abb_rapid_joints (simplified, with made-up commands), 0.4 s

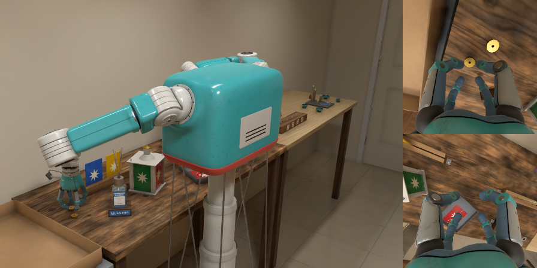R joints 68 68 -67 124 -109 78 5, 435 -249 266, 30 3 -95, -35 -92 -14, 50, tips 0 -32 123, 32 0 123, 0 32 123, -32 0 122. L joints 40 64 -66 99 -112 68 27, 401 360 55, 1 -1 -100, 95 -31 1, 34, tips 0 24 123, 24 0 123, 0 -24 123, -24 0 123. Torso joints 613. Base. Camera -800 1154 829, 58 -74 -33, -78 -62 3
T_ROB_R: MoveAbsJ [68.2,68.2,-67.2,124.4,-108.8,78.4,4.5], v10, fine, tool0;
T_ROB_R: g_MoveTo 50.1;
T_ROB_R: Set_thumb [0.0,-31.8,122.9];
T_ROB_R: Set_index [31.6,0.0,123.0];
T_ROB_R: Set_middle [0.0,31.7,122.7];
T_ROB_R: Set_ring [-31.9,0.0,122.5];
T_ROB_L: MoveAbsJ [40.1,63.6,-65.5,99.5,-112.2,68.4,27.2], v10, fine, tool0;
T_ROB_L: g_MoveTo 34.4;
T_ROB_L: Set_thumb [0.0,24.0,123.3];
T_ROB_L: Set_index [23.6,0.0,122.7];
T_ROB_L: Set_middle [0.0,-23.8,122.7];
T_ROB_L: Set_ring [-23.5,0.0,122.8];
Set_torso [612.9];
Set_base [0.0,0.0,0.0];

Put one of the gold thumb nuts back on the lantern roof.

T_ROB_R: g_MoveTo 50.2;
T_ROB_R: Set_thumb [0.0,-31.9,122.9];
T_ROB_R: Set_index [32.2,0.0,122.9];
T_ROB_R: Set_middle [0.0,31.8,122.6];
T_ROB_R: Set_ring [-32.0,0.0,122.4];
T_ROB_L: MoveAbsJ [38.3,60.7,-66.7,95.5,-114.9,65.5,26.3], v80, fine, tool0;
T_ROB_L: g_MoveTo 34.8;
T_ROB_L: Set_thumb [0.0,24.1,123.4];
T_ROB_L: Set_index [23.9,0.0,122.8];
T_ROB_L: Set_middle [0.0,-24.1,122.8];
T_ROB_L: Set_ring [-23.0,0.0,123.1];
Set_base [0.1,0.0,0.0];
